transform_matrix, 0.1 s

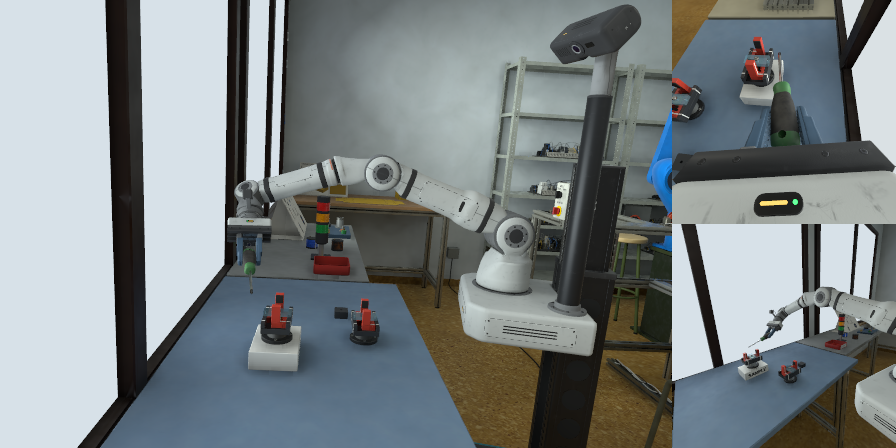R 712 314 166, -31 73 -61, 92 39 0, 33. Base. Camera 295 1345 469, 19 -97 -18, -98 -20 6
matrix: -0.244 0.920 -0.308 0.712 0.560 0.393 0.729 0.314 0.792 0.005 -0.611 0.166; gripper: 0.033
base: 0.000 0.000 0.000

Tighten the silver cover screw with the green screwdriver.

matrix: -0.409 0.832 -0.375 0.677 0.599 0.555 0.577 0.312 0.688 0.012 -0.725 0.212; gripper: 0.000
